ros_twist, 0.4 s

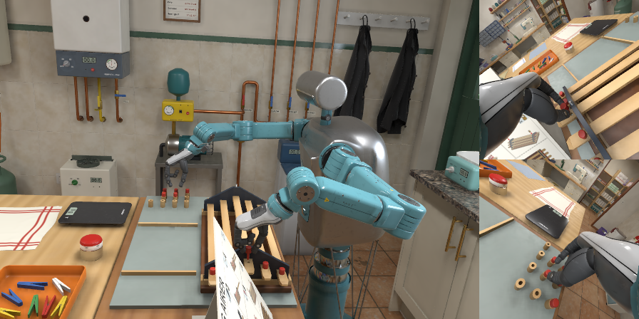R 641 9 951, -1 17 -98, 100 7 0, 12, tips 15 28 125, 15 65 126, 7 43 74. L 385 548 1005, 1 -17 -98, -100 -7 0, 4, tips 15 -33 125, 16 -60 126, 7 -44 73. Base. Camera 448 1413 1516, -3 -95 -31, -100 1 6

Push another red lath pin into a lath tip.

right_twist: {linear: {x: -0.001, y: -0.001, z: -0.081}, angular: {x: 0.00, y: 0.00, z: 0.00}}
right_gripper: {position: 0.012}
right_thumb: {thumb_x: 0.000, thumb_y: 0.000, thumb_z: 0.000}
right_index: {index_x: 0.000, index_y: 0.000, index_z: 0.000}
right_middle: {middle_x: 0.000, middle_y: 0.000, middle_z: 0.000}
left_twist: {linear: {x: 0.000, y: 0.000, z: 0.000}, angular: {x: 0.00, y: 0.00, z: 0.00}}
left_gripper: {position: 0.001}
left_thumb: {thumb_x: 0.000, thumb_y: 0.000, thumb_z: 0.000}
left_index: {index_x: 0.000, index_y: 0.000, index_z: 0.000}
left_middle: {middle_x: 0.000, middle_y: 0.000, middle_z: 0.000}
cmd_vel: {linear: {x: 0.000, y: 0.000}, angular: {z: 0.000}}
